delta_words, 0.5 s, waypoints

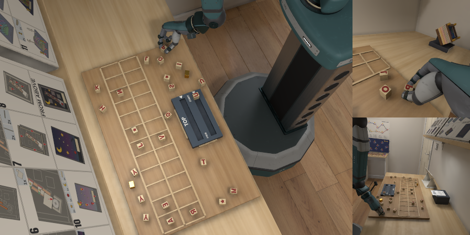R -18 1170 775, -36 85 -39, -74 0 67, 4, tips 15 33 125, 15 61 125, 6 44 71. Base. Camera 1206, 2 92 39, 100 -2 0

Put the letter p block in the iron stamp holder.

R down 2 tipnear 6 cw 6 tipleft 6 open 6t500495500i500505500m500500500 B501500500
